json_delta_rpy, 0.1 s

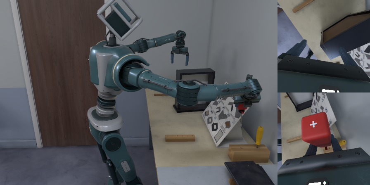R 555 -426 324, 43 59 -69, 86 -49 12, 42. L 635 296 356, 1 0 -100, 51 -86 0, 110. Base. Camera -351 -1263 829, 36 86 -36, 92 -39 -1

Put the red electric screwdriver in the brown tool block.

{"right": {"position": {"x": 4.5, "y": -10.7, "z": -17.6}, "rotation": {"roll": 1.3, "pitch": 1.5, "yaw": -1.9}, "grip": 0.29}}
